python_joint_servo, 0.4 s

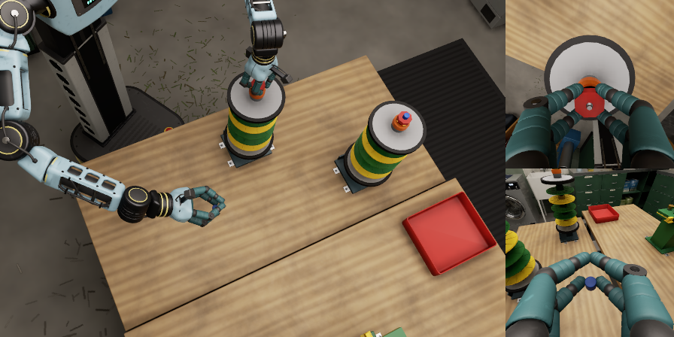R joints 50 52 -62 71 127 -30 22, 662 -247 362, 65 62 -44, 69 -72 0, 0, tips 19 -6 130, 19 7 131, -19 15 131, -19 -13 131. L joints 75 15 -64 69 68 -104 132, 561 82 427, 0 0 -100, -9 -100 0, 14, tips 19 14 130, 19 -15 131, -19 -16 130, -19 16 130. Torso joints 876. Base. Camera 868 -558 1589, -14 34 -93, 82 57 8
right.servo_j([0.875, 0.904, -1.078, 1.238, 2.225, -0.529, 0.382])
right.gripper.move(0.000)
right.move_thumb(0.019, -0.006, 0.130)
right.move_index(0.019, 0.007, 0.131)
right.move_middle(-0.019, 0.015, 0.131)
right.move_ring(-0.019, -0.013, 0.131)
left.servo_j([1.313, 0.268, -1.125, 1.197, 1.188, -1.811, 2.303])
left.gripper.move(0.014)
left.move_thumb(0.019, 0.014, 0.130)
left.move_index(0.019, -0.015, 0.131)
left.move_middle(-0.019, -0.016, 0.130)
left.move_ring(-0.019, 0.016, 0.130)
torso.move(0.876)
base.move(0.000, 0.000, 0.000)

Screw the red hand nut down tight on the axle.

right.servo_j([0.875, 0.905, -1.078, 1.240, 2.225, -0.529, 0.383])
right.move_thumb(0.019, -0.005, 0.130)
right.move_index(0.019, 0.004, 0.129)
right.move_middle(-0.019, 0.008, 0.129)
right.move_ring(-0.019, -0.007, 0.129)
left.servo_j([1.347, 0.286, -1.182, 1.195, 1.251, -1.780, 1.276])
left.gripper.move(0.000)
left.move_thumb(0.019, 0.008, 0.128)
left.move_index(0.019, -0.004, 0.126)
left.move_middle(-0.019, -0.005, 0.126)
left.move_ring(-0.019, 0.004, 0.126)
